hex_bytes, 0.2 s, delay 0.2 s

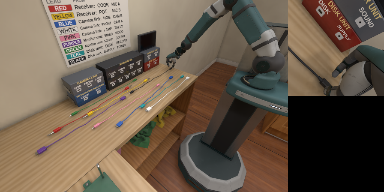R 228 509 1068, 11 99 12, -74 0 68, 12, tips 15 27 124, 15 66 125, 6 44 74. Base. Camera 540, 0 62 79, 100 0 0

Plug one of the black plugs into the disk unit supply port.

80880381D800800800DDB800800800800800800800800800800800800
